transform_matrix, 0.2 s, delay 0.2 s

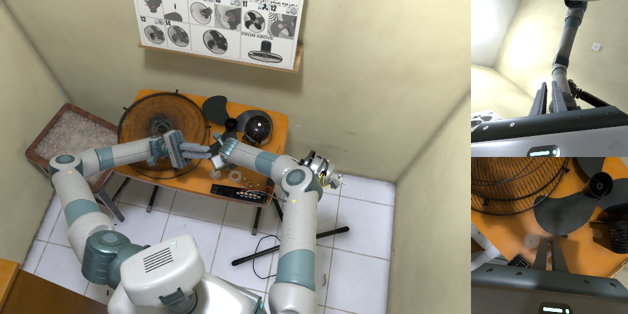R 624 194 688, 16 20 -97, 77 -64 -1, 11. L 526 207 975, 1 -86 50, -50 -44 -75, 13. Base. Camera -2 -182 2259, 39 20 -90, 41 -91 -3
right matrix: 0.617 0.771 0.159 0.624 0.744 -0.637 0.201 0.194 0.256 -0.006 -0.967 0.688; gripper: 0.011
left matrix: -0.868 -0.496 0.006 0.526 0.245 -0.440 -0.864 0.207 0.431 -0.749 0.504 0.975; gripper: 0.013
base: 0.000 0.000 0.000

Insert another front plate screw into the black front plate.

right matrix: 0.616 0.771 0.162 0.624 0.744 -0.637 0.203 0.194 0.260 -0.005 -0.966 0.680
left matrix: -0.869 -0.495 0.006 0.526 0.246 -0.441 -0.863 0.207 0.430 -0.748 0.505 0.975
